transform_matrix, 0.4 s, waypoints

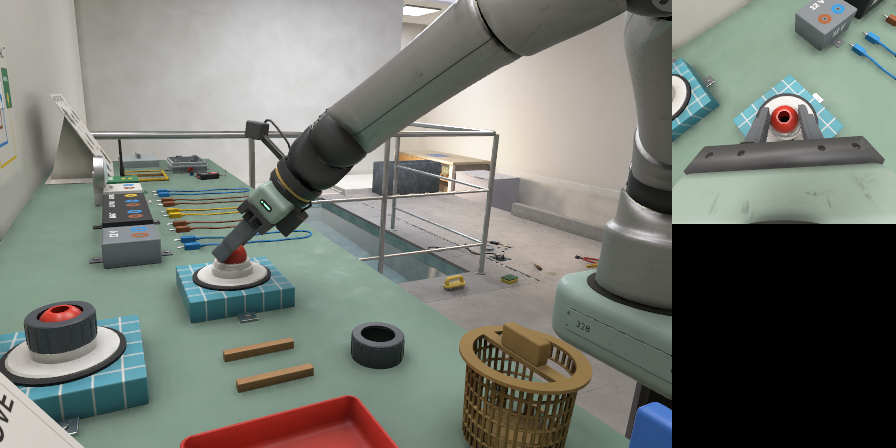R 571 -270 75, 56 -42 -72, -60 -80 0, 40. Camera 711 369 283, -41 -87 -26, -91 42 3
matrix: 0.570 -0.604 0.557 0.571 -0.436 -0.797 -0.419 -0.270 0.697 -0.004 -0.717 0.075; gripper: 0.040

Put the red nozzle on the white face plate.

matrix: 0.566 -0.610 0.555 0.570 -0.438 -0.792 -0.424 -0.270 0.698 -0.003 -0.716 0.075; gripper: 0.054
